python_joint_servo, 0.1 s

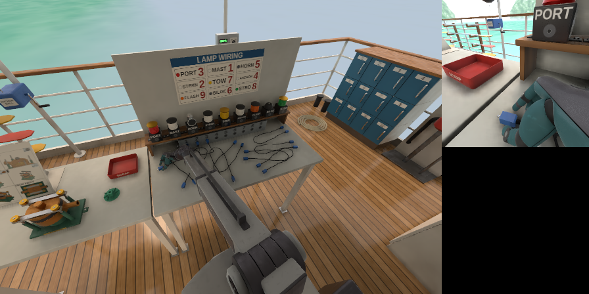R joints -3 73 180 52 -46 -21, 771 184 20, -9 63 -77, 99 15 0, 14, tips 15 25 122, 15 71 123, 6 36 86, -8 31 78, -18 32 70. Torso joints 674. Base. Camera 27 136 836, 64 -31 -71, -44 -90 0
arm.servo_j([-0.047, 1.282, 0.180, 0.913, -0.794, -0.363])
arm.gripper.move(0.014)
arm.move_thumb(0.015, 0.025, 0.122)
arm.move_index(0.015, 0.071, 0.123)
arm.move_middle(0.006, 0.036, 0.086)
arm.move_ring(-0.008, 0.031, 0.078)
arm.move_little(-0.018, 0.032, 0.070)
torso.move(0.674)
base.move(0.000, 0.000, 0.000)

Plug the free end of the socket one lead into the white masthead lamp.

arm.servo_j([-0.048, 1.275, 0.181, 0.917, -0.788, -0.368])
arm.move_index(0.015, 0.072, 0.123)
arm.move_middle(0.006, 0.037, 0.087)
arm.move_ring(-0.009, 0.031, 0.077)
